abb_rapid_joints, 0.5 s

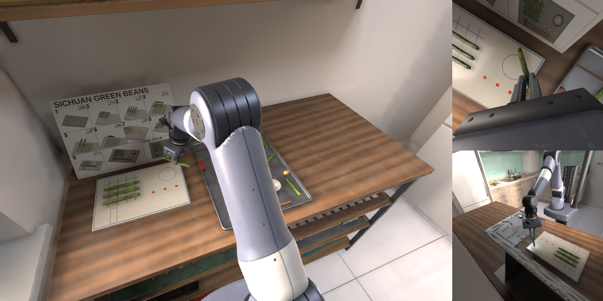R joints -10 46 72 13 49 134, 616 140 74, 19 21 -96, 75 -66 0, 10. Torso joints 505. Base. Camera 20 129 674, 68 -22 -70, -30 -95 0
MoveAbsJ [-10.3,45.9,72.5,13.0,49.4,133.9], vmax, fine, tool0;
g_MoveTo 10.1;
Set_torso [504.7];
Set_base [0.0,0.0,0.0];

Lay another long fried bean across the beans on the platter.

MoveAbsJ [-19.4,53.3,58.7,14.9,58.2,122.1], vmax, fine, tool0;
g_MoveTo 7.1;
Set_base [0.1,0.1,0.0];
